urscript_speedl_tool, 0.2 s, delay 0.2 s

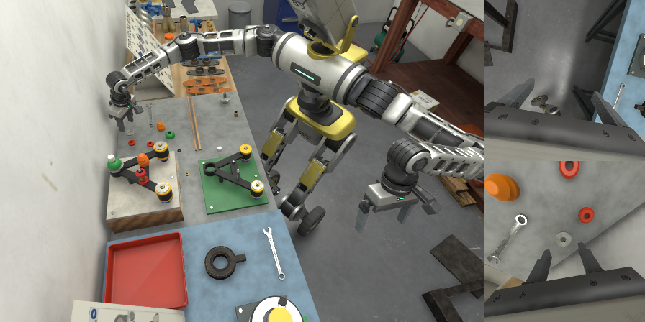R -443 786 819, -16 99 5, -30 0 -95, 52. L 374 628 318, 6 97 -25, -97 0 -23, 110. Base. Camera 836, 3 78 63, 100 -3 0

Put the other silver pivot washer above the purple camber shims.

speedl(in_tool([0.009, -0.002, 0.056, 0.00, 0.00, 0.00]), a=5) # right
rq_move(135) # right
speedl(in_tool([0.000, 0.000, 0.000, 0.00, 0.00, 0.00]), a=5) # left
rq_move(0) # left
set_base([0.000, 0.000, 0.00])
